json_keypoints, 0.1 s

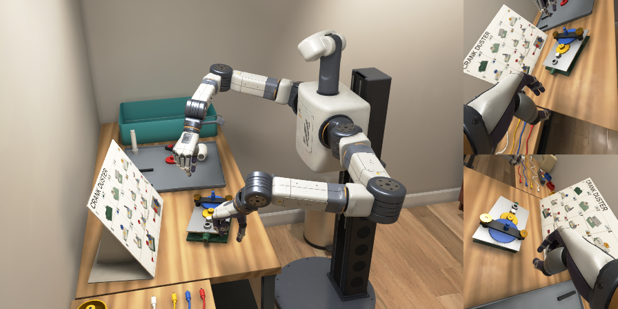R 558 24 136, 0 1 -100, 53 85 1, 6, tips 16 31 123, 16 62 124, 6 43 74, -10 40 66, -21 39 59. L 489 411 132, 0 0 -100, -64 77 -1, 40, tips 15 -20 124, 23 -75 125, 6 -75 125, -10 -41 65, -22 -39 59. Base. Camera 677 1453 926, -16 -88 -45, -98 20 -2
{"right": {"points": [558.4, 23.5, 256.3, 551.5, 13.2, 136.2, 565.4, 35.3, 136.4], "thumb": [15.5, 31.5, 123.3], "index": [16.3, 61.8, 124.4], "middle": [6.2, 43.2, 73.8], "ring": [-9.5, 40.0, 65.6], "little": [-21.4, 38.9, 59.2]}, "left": {"points": [488.1, 411.5, 251.9, 469.6, 434.2, 131.7, 507.8, 387.9, 132.1], "thumb": [14.8, -19.6, 124.2], "index": [23.4, -74.6, 125.1], "middle": [6.2, -74.6, 125.4], "ring": [-10.2, -40.7, 65.5], "little": [-21.5, -38.7, 59.4]}, "base": [0.0, 0.0, 0.000]}

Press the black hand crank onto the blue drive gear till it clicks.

{"right": {"points": [565.8, -30.8, 259.3, 555.3, -43.0, 139.3, 573.5, -16.3, 139.4], "thumb": [14.9, 26.9, 124.4], "index": [15.4, 66.2, 125.5], "middle": [6.4, 43.4, 74.0], "ring": [-9.5, 40.0, 66.3], "little": [-21.3, 39.1, 59.2]}, "left": {"points": [488.3, 411.3, 251.9, 469.7, 434.2, 131.8, 508.0, 387.8, 132.1], "thumb": [14.9, -19.4, 124.2], "index": [23.4, -74.7, 125.1], "middle": [6.1, -74.7, 125.4], "ring": [-10.3, -40.7, 65.3], "little": [-21.4, -38.9, 58.6]}}
